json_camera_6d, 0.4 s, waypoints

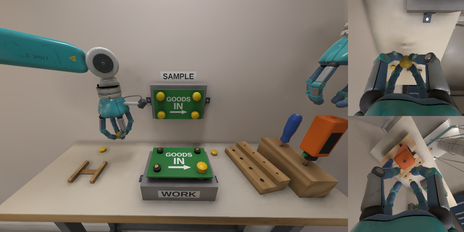R 365 -39 275, 0 91 41, -99 5 -11, 34, tips 0 -25 122, 23 0 122, 0 22 122, -23 0 122. L -179 59 386, 0 90 43, 70 31 -64, 22, tips 0 17 122, 18 0 122, 0 -18 122, -18 0 122. Base. Head 0 25. Camera 348, 0 -91 -42
{"right": {"position": [0.365, -0.039, 0.275], "rotation": [0.118, 0.412, -0.904, -0.993, 0.049, -0.107], "gripper": 0.034, "thumb": [0.000, -0.025, 0.122], "index": [0.023, 0.000, 0.122], "middle": [0.000, 0.022, 0.122], "ring": [-0.023, 0.000, 0.122]}, "left": {"position": [-0.179, 0.059, 0.386], "rotation": [0.711, -0.304, 0.634, 0.703, 0.307, -0.642], "gripper": 0.022, "thumb": [0.000, 0.017, 0.122], "index": [0.018, 0.000, 0.122], "middle": [0.000, -0.018, 0.122], "ring": [-0.018, 0.000, 0.122]}, "base": [0.000, 0.000, 0.000], "head": [0.000, 0.436]}

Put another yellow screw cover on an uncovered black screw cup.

{"right": {"position": [0.253, 0.031, 0.375], "rotation": [0.444, 0.373, -0.815, -0.896, 0.190, -0.402], "gripper": 0.039, "thumb": [0.000, -0.026, 0.124], "index": [0.027, 0.000, 0.123], "middle": [0.000, 0.026, 0.123], "ring": [-0.027, 0.000, 0.124]}, "left": {"position": [-0.054, 0.047, 0.344], "rotation": [0.711, -0.304, 0.634, 0.703, 0.304, -0.643], "gripper": 0.007, "thumb": [0.000, 0.010, 0.119], "index": [0.006, 0.000, 0.117], "middle": [0.000, -0.006, 0.117], "ring": [-0.006, 0.000, 0.117]}, "base": [0.000, 0.000, 0.000], "head": [-0.001, 0.436]}
